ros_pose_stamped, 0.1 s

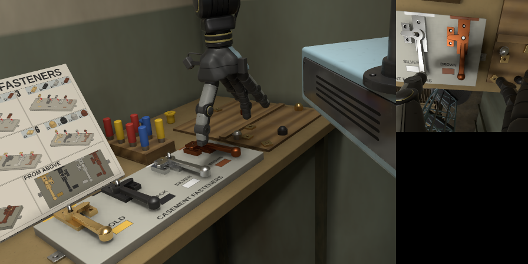R 456 323 103, 1 0 -100, 73 -69 1, 149, tips 0 -88 176, 30 124 158, 0 85 178, -30 125 157. Base. Camera -372 403 401, 94 -1 -35, -6 -99 -11
pose: {position: {x: 0.4558, y: 0.3228, z: 0.1025}, orientation: {x: 0.918, y: 0.396, z: 0.002, w: 0.002}}
gripper: {position: 0.1492}
thumb: {thumb_x: 0.0000, thumb_y: -0.0877, thumb_z: 0.1762}
index: {index_x: 0.0303, index_y: 0.1239, index_z: 0.1578}
middle: {middle_x: 0.0000, middle_y: 0.0849, middle_z: 0.1784}
ring: {ring_x: -0.0303, ring_y: 0.1247, ring_z: 0.1570}
base: {forward: 0.0000, left: 0.0000, turn_left: 0.000}

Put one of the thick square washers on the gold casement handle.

pose: {position: {x: 0.4609, y: 0.3202, z: 0.1044}, orientation: {x: 0.918, y: 0.395, z: 0.002, w: 0.002}}
gripper: {position: 0.1315}
thumb: {thumb_x: 0.0000, thumb_y: -0.0777, thumb_z: 0.1762}
index: {index_x: 0.0303, index_y: 0.1249, index_z: 0.1568}
middle: {middle_x: 0.0000, middle_y: 0.0749, middle_z: 0.1784}
ring: {ring_x: -0.0303, ring_y: 0.1247, ring_z: 0.1573}
base: {forward: -0.0001, left: 0.0000, turn_left: 0.000}
